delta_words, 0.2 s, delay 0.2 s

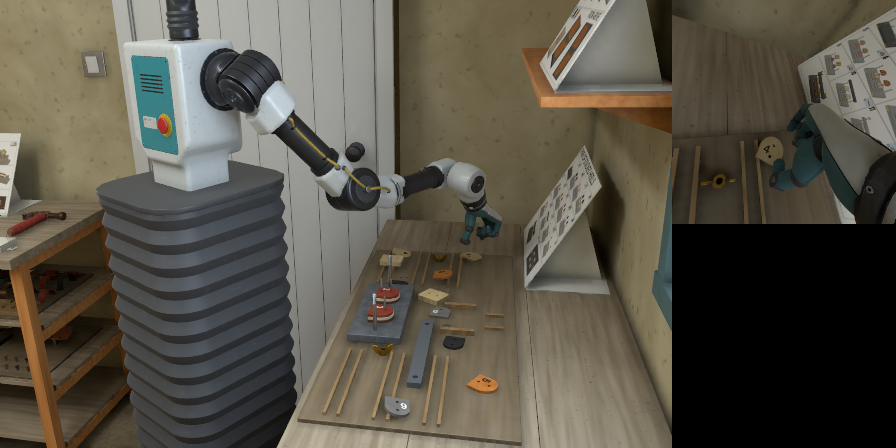R 342 634 1648, -13 99 3, 73 8 68, 31, tips 16 15 107, 16 79 107, 6 44 74, -10 40 66, -22 39 59. Base. Camera 1486, -1 32 95, 100 4 0

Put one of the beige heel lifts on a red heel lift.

R left 1 down 6 near 1 tipaway 0 open 1t500500500m500500500r500500499l500500500 B500500500
